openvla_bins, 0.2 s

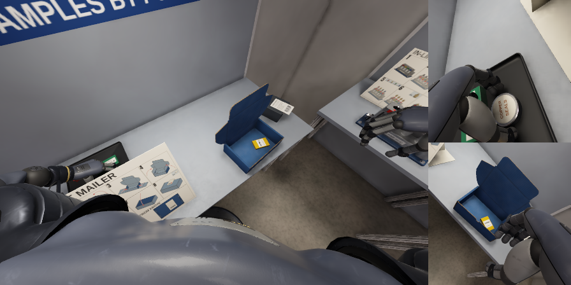R 416 11 360, 0 52 86, -77 -54 33, 40, tips 15 19 124, 21 74 125, 4 74 125, -12 75 122, -27 77 109. L -489 160 654, 0 52 85, -70 61 -37, 64, tips 15 -7 124, 24 -87 126, 6 -86 126, -10 -40 66, -22 -39 60. Base. Camera 671, 0 -52 -86

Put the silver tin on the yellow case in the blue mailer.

128 128 128 128 128 128 106 128 128 128 128 128 128 128 128 128 128 128 128 128 128 128 128 131 133 128 128 128 150 128 127 128 128 130 128 128 130 128 128 128 128 128 128 128 128 128 128
